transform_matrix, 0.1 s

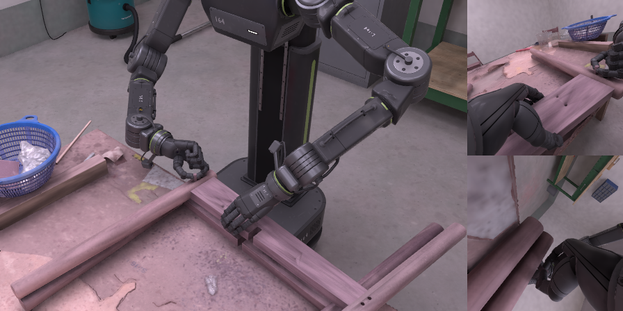R 497 192 77, 50 85 -14, -86 50 -3, 0, tips 15 31 90, 16 46 91, 5 38 53, -9 36 47, -18 35 43. L 500 328 52, -12 -41 -91, -96 27 0, 65, tips 13 -3 104, 18 -82 106, 3 -80 105, -10 -77 102, -23 -79 90. Camera 1104 818 836, -60 -50 -62, -65 76 0
right matrix: -0.044 -0.863 0.504 0.497 -0.137 0.505 0.852 0.192 -0.990 -0.031 -0.141 0.077; gripper: 0.000; thumb: 0.015 0.031 0.090; index: 0.016 0.046 0.091; middle: 0.005 0.038 0.053; ring: -0.009 0.036 0.047; little: -0.018 0.035 0.043
left matrix: -0.244 -0.963 -0.116 0.500 -0.873 0.270 -0.405 0.328 0.421 0.003 -0.907 0.052; gripper: 0.065; thumb: 0.013 -0.003 0.104; index: 0.018 -0.082 0.106; middle: 0.003 -0.080 0.105; ring: -0.010 -0.077 0.102; little: -0.023 -0.079 0.090

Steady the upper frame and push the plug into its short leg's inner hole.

right matrix: -0.045 -0.863 0.504 0.497 -0.137 0.505 0.852 0.192 -0.989 -0.031 -0.141 0.075; thumb: 0.016 0.044 0.083; index: 0.019 0.032 0.081; ring: -0.009 0.036 0.046; little: -0.018 0.034 0.043
left matrix: -0.251 -0.960 -0.122 0.499 -0.871 0.279 -0.404 0.328 0.422 0.005 -0.907 0.050; gripper: 0.051; thumb: 0.007 -0.022 0.103; index: 0.019 -0.074 0.107; middle: 0.003 -0.074 0.105; ring: -0.010 -0.074 0.102; little: -0.023 -0.079 0.091
